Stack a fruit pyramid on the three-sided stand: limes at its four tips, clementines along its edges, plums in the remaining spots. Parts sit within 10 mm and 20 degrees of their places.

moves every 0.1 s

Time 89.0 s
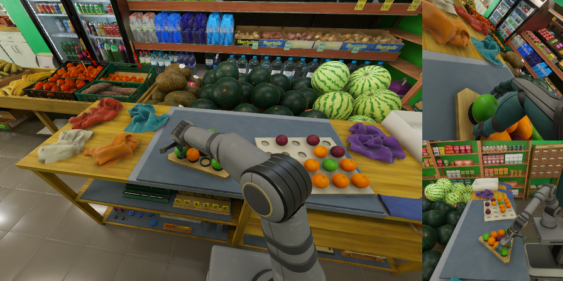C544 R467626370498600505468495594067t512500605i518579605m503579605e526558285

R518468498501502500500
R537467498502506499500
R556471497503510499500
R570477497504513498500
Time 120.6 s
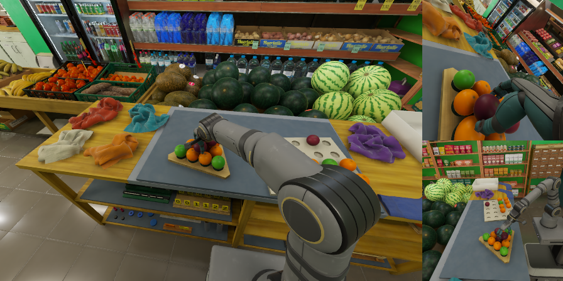C543 R487618368499600505467495594052t513505604i518570605m503569605e536552275

R501498500t500498500i500503500m500503500
R501493500t500492500i500508500m500509500
R502487499t500491500i500510500m500511500
R508477498500501500500
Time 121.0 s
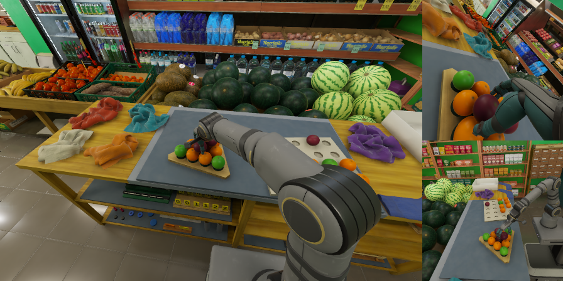C543 R487617368499600505467495594067t513499604i518578605m503578606e536552275

R517470495500502500500
R535470492500505500500
R553475488500509500500
R567482486500512500500t500501500
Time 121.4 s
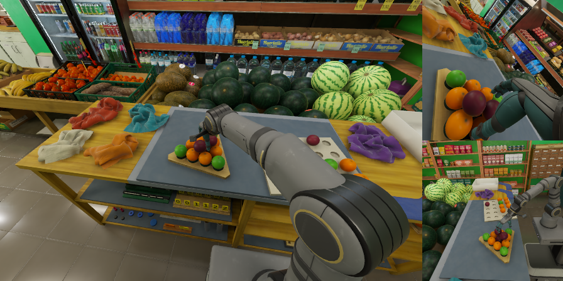C544 R496608364499600505471494595074t513496604i518582605m503582605e539549267

R573488484500515500500
R576492483500517500500
R576495483499518500500
R577496483499519500500
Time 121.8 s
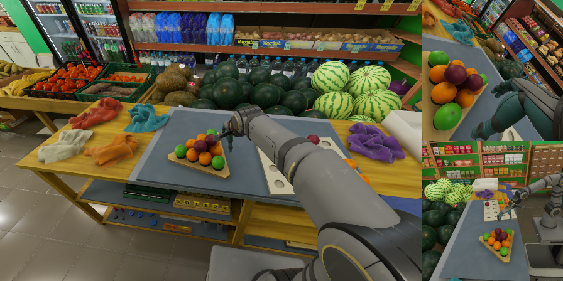C543 R517606361499600506486494599072t513497604i518582605m503582605e541548258

R577498484499520500500
R577499484500521500500
R577500484500522500500
R577500484500522500500
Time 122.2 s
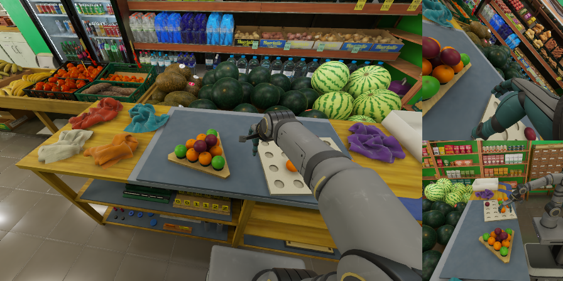C543 R540605357500600506507494600072t513497604i518582605m503582605e542548250

R577501483500523500500
R577502483499523500500
R577503483500523500500
R577504484499523499500
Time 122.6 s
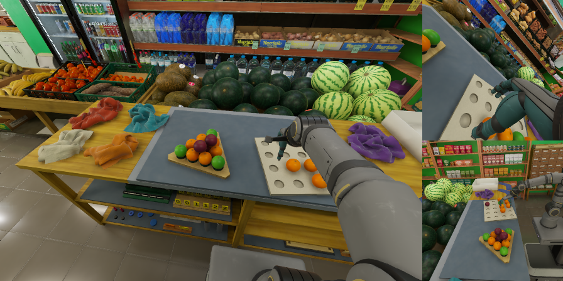C543 R560605352501600505528495596072t513497604i518582605m503582605e542549248

R577504484500523499500
R577505484500523499500
R577505484500522500500
R577506484500522500500
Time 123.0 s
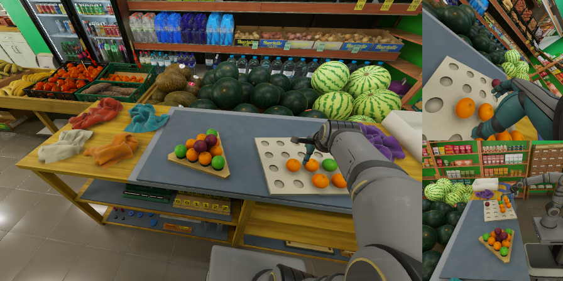C543 R583607348502600505549495587072t513497604i518582605m503582605e542548250

R577508484500521500500
R577509484500521499500
R577510484500520499500
R577511484500518499500
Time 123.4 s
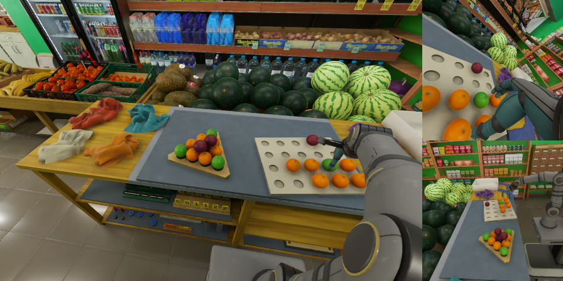C543 R608609342503600504569495572072t513497604i518582605m503582605e546548257

R575513485500517499500
R570515486500515500500
R561517487500512500500
R547518491500509500500
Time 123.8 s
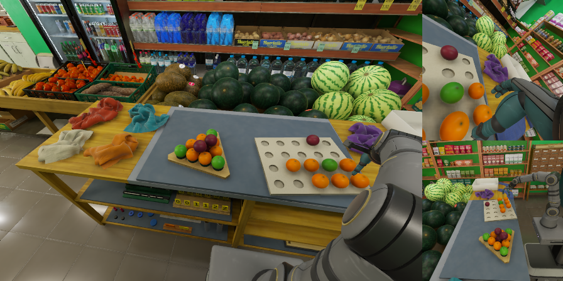C543 R627613339503600504579495561072t513497604i518582605m503582605e552550267

R533517493
R518512497
R509507499500501499500
hold
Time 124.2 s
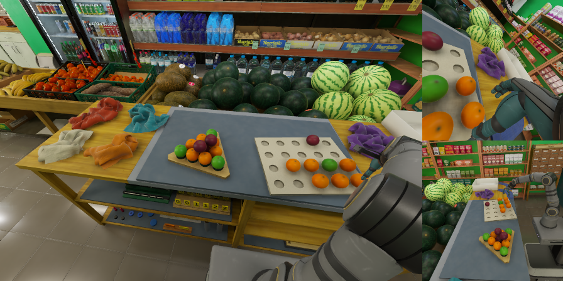C543 R638618336504600503582495557072t513497604i518582605m503582605e556552271

R501501500
hold
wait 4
R499500501
hold
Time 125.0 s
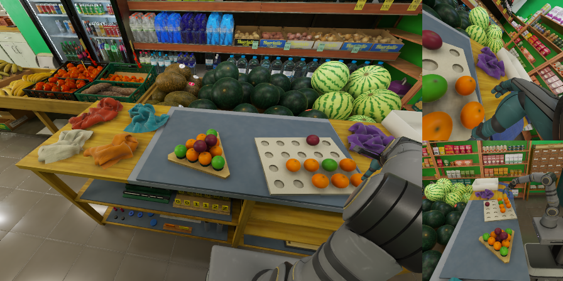C543 R638618336504600503582495556072t513497604i518582605m503582605e556552271

hold
R500500500
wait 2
R501519501t500506500i500494500m500495500
R502537502
